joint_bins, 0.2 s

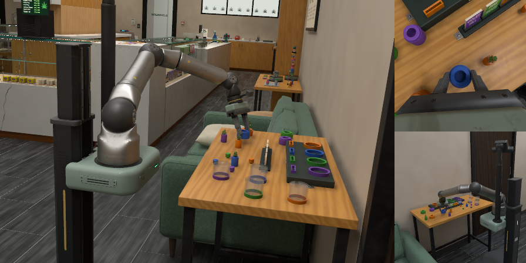R joints 83 -60 114 87 34 57 -119, 424 452 52, 37 -20 -91, -48 -88 0, 51. Torso joints 441. Base. Camera 588 -1315 488, -20 95 -25, 97 22 6

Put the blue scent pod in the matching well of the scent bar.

138 135 125 121 123 134 120 99 128 128 128 128
